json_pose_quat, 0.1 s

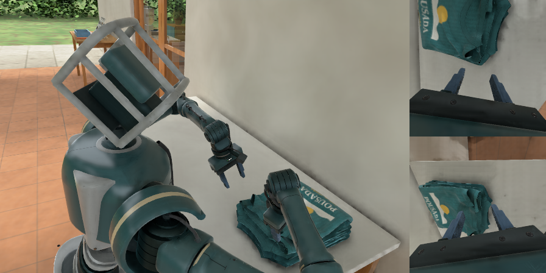R 421 -197 187, 37 13 -92, -90 -22 -39, 61. L 419 54 188, 39 -7 -92, -92 -1 -39, 57. Base. Camera -84 -600 757, 44 78 -45, 88 -47 6
{"right": {"position": [0.421, -0.197, 0.187], "rotation": [0.168, -0.773, 0.602, -0.105], "gripper": 0.061}, "left": {"position": [0.419, 0.054, 0.188], "rotation": [0.117, -0.690, 0.694, -0.166], "gripper": 0.057}, "base": [0.000, 0.000, 0.000]}

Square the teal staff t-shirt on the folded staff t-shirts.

{"right": {"position": [0.426, -0.193, 0.176], "rotation": [0.211, -0.761, 0.598, -0.133], "gripper": 0.053}, "left": {"position": [0.423, 0.047, 0.177], "rotation": [0.148, -0.682, 0.687, -0.201], "gripper": 0.053}}
